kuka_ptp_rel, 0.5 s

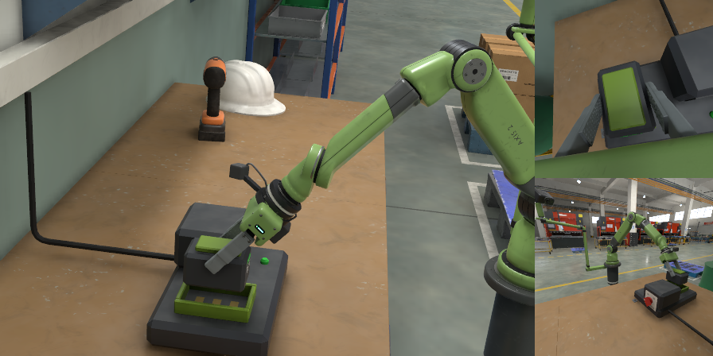R joints -24 36 95 127 -21 81, 554 178 142, 65 0 -76, 0 -100 0, 68. Camera 365 1301 744, 9 -92 -37, -99 -13 7

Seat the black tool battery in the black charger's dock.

PTP_REL {A1 -0.05, A2 0.74, A3 0.08, A4 -1.20, A5 0.28, A6 1.34}
GRIP(57.8)
